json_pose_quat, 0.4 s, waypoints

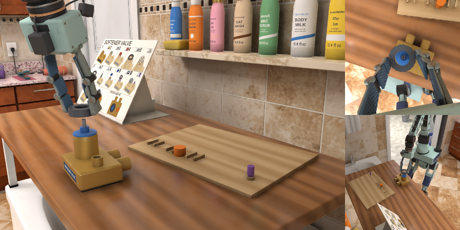R 445 42 158, 33 5 -94, 12 -99 0, 58. Base. Camera -39 -463 302, 83 49 -25, 50 -86 -2
{"arm": {"position": [0.445, 0.042, 0.158], "rotation": [0.013, -0.983, -0.061, -0.171], "gripper": 0.058}, "base": [0.000, 0.000, 0.000]}

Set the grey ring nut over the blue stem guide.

{"arm": {"position": [0.445, 0.042, 0.153], "rotation": [0.009, -0.984, -0.054, -0.170], "gripper": 0.051}, "base": [-0.001, 0.000, 0.000]}
